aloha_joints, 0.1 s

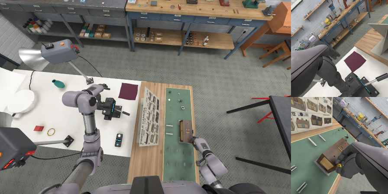R joints -61 27 115 -7 -16 32, 138 -365 112, 0 0 -100, 100 5 0, 7, tips 11 36 123, 21 58 125, 5 59 125, -12 41 57, -27 38 52. L joints 8 10 122 21 -94 -10, 481 270 319, 0 0 -100, -94 34 0, 96, tips 15 12 123, 26 -105 124, 5 -106 125, -16 -106 122, -40 -102 103. Torso joints 732. Base. Head -3 69. Camera 216 -3 939, 36 -2 -93, -5 -100 0
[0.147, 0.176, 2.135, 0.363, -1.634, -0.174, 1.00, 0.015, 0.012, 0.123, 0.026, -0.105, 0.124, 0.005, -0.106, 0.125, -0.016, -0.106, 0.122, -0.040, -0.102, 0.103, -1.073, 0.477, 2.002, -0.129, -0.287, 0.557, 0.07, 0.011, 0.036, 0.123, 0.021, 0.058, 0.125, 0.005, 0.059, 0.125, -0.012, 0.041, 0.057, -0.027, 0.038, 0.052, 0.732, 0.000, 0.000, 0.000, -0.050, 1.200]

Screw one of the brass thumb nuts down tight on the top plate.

[0.148, 0.175, 2.135, 0.363, -1.635, -0.174, 1.00, 0.015, 0.012, 0.123, 0.026, -0.105, 0.124, 0.005, -0.106, 0.125, -0.016, -0.106, 0.122, -0.040, -0.102, 0.103, -1.065, 0.444, 1.991, -0.226, -0.305, 0.661, 0.00, 0.021, 0.068, 0.108, 0.020, 0.042, 0.118, 0.005, 0.043, 0.117, -0.011, 0.041, 0.057, -0.027, 0.038, 0.052, 0.732, 0.000, 0.000, 0.000, -0.050, 1.200]
